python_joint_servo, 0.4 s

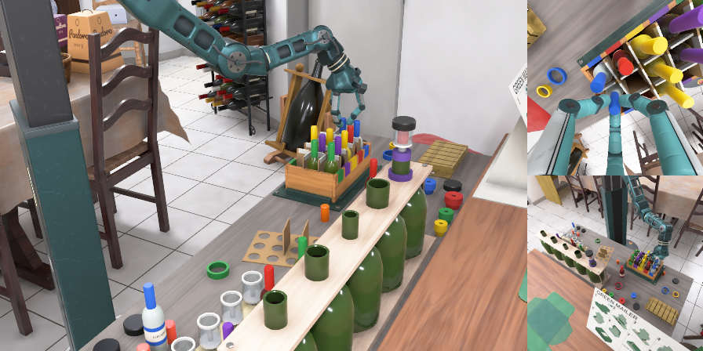R joints -1 42 57 -23 -66 -143, 658 -27 151, 0 0 -100, -84 54 0, 16, tips 0 -17 152, 13 8 152, -15 9 152. Torso joints 690. Base. Camera -242 -1294 751, 41 80 -44, 88 -47 -4
arm.servo_j([-0.021, 0.734, 0.996, -0.402, -1.152, -2.494])
arm.gripper.move(0.016)
arm.move_thumb(0.000, -0.017, 0.152)
arm.move_index(0.013, 0.008, 0.152)
arm.move_middle(-0.015, 0.009, 0.152)
torso.move(0.690)
base.move(0.000, 0.000, 0.000)

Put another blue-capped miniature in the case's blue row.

arm.servo_j([-0.021, 0.736, 1.057, -0.394, -1.213, -2.517])
arm.gripper.move(0.023)
arm.move_thumb(0.000, -0.020, 0.151)
arm.move_index(0.018, 0.010, 0.151)
arm.move_middle(-0.019, 0.011, 0.151)
